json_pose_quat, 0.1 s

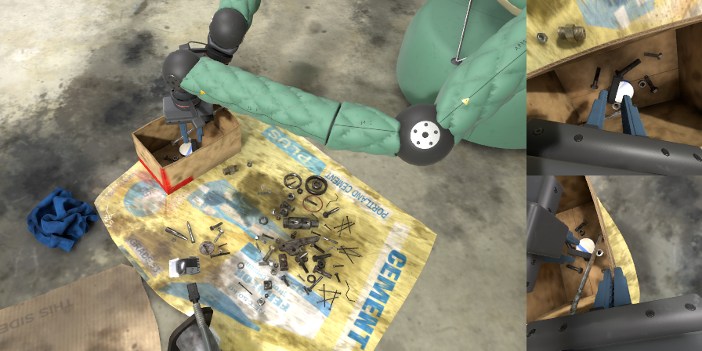R 866 -2 92, 43 19 -88, 39 -92 -1, 3. L 897 90 68, 0 0 -100, 100 -7 0, 23. Camera 923 832 889, -17 -57 -80, -97 23 4
{"right": {"position": [0.866, -0.002, 0.092], "rotation": [0.052, -0.951, -0.191, -0.237], "gripper": 0.003}, "left": {"position": [0.897, 0.090, 0.068], "rotation": [0.002, -0.730, -0.683, 0.001], "gripper": 0.023}}

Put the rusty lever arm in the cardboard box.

{"right": {"position": [0.866, -0.001, 0.091], "rotation": [0.047, -0.951, -0.192, -0.237], "gripper": 0.000}, "left": {"position": [0.894, 0.096, 0.113], "rotation": [0.002, -0.733, -0.680, 0.001]}}
